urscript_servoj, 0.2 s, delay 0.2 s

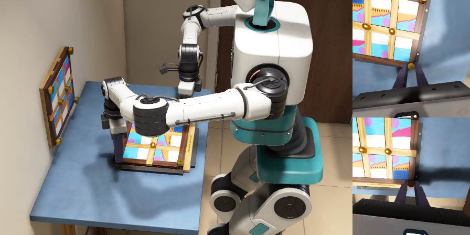R joints 62 37 -83 133 -114 97 98, 282 -112 43, 0 0 -100, -9 -100 0, 23. L joints 92 27 -109 90 -88 72 -99, 481 117 43, 0 0 -100, -31 95 0, 24. Torso joints 308. Base. Camera 174 1424 1207, 8 -79 -60, -99 -11 1
servoj([1.0775, 0.6411, -1.4540, 2.3157, -1.9842, 1.6997, 1.7168]) # right
rq_move(210) # right
servoj([1.6016, 0.4629, -1.9022, 1.5767, -1.5418, 1.2544, -1.7225]) # left
rq_move(208) # left
set_torso([0.308])
set_base([0.000, 0.000, 0.0000])

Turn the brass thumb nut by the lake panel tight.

servoj([1.0507, 0.6395, -1.4272, 2.3162, -1.9939, 1.7189, 1.9054]) # right
rq_move(235) # right
servoj([1.6022, 0.4625, -1.9024, 1.5767, -1.5416, 1.2548, -1.7254]) # left
rq_move(234) # left
set_base([0.000, 0.000, -0.0001])
